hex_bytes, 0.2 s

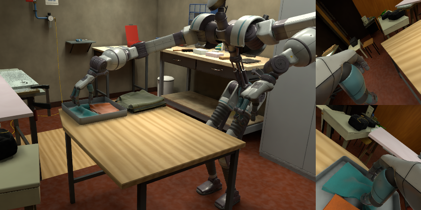R -437 565 1760, -1 100 -1, -78 -1 -62, 54, tips 22 21 153, 30 95 155, 6 95 154. L 383 437 1191, -8 100 -6, 77 10 63, 80, tips 21 -8 153, 30 -108 155, 5 -108 155. Base. Camera 1372, 1 31 95, 100 -3 0

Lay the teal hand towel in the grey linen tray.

7B878E6FB8197F16DB6437FF7B480080085080280085280180080080080080080053E800800800800800800800800800800800800
